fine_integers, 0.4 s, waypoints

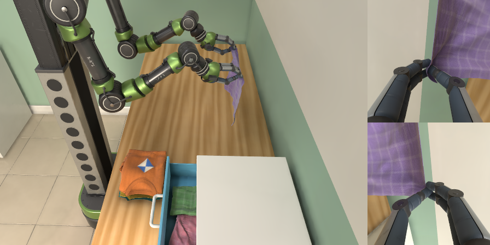R 652 -106 1131, 97 15 -21, 21 -1 98, 0, tips 0 -2 144, 12 3 147, -12 4 147. L 652 131 1130, 97 -14 -21, -21 -1 -98, 0, tips 0 3 145, 12 -3 147, -12 -3 148. Base. Camera 470 -1089 1765, -3 74 -67, 100 3 -1
65179,-10621,113051,13102,14677,12363,0,0,-222,14442,1152,268,14668,-1151,354,14710,65163,13093,112958,-13133,14665,-12227,0,0,288,14524,1152,-330,14683,-1151,-276,14756,0,0,0

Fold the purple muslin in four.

65184,-10635,113058,13100,14681,12356,0,0,1964,13074,1152,-1556,13724,-1152,-1498,13630,65157,13134,112958,-13141,14658,-12232,51,0,-2058,13084,1152,1529,13680,-1151,1785,13603,0,15,-1
